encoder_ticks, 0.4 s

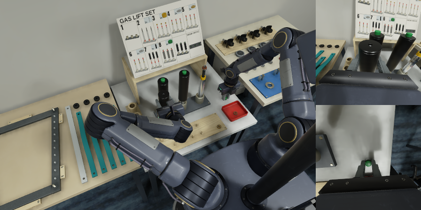R joints 17 60 3 88 -43 34 21, 504 -278 14, 0 0 -100, 0 -100 0, 19. L joints 28 60 40 139 7 -86 -55, 482 121 239, 95 -8 -29, -8 -100 0, 50. Torso joints 540. Base. Camera -94 349 1051, 56 -19 -81, -39 -92 -5
2239,2735,2081,3049,1564,2430,2285,19,2372,2731,2506,3635,2123,1074,1423,50,540,0,0,2048

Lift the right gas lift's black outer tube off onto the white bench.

2238,2735,2081,3049,1564,2430,2285,0,2459,2801,2375,3586,1937,1092,1468,39,539,0,0,2048
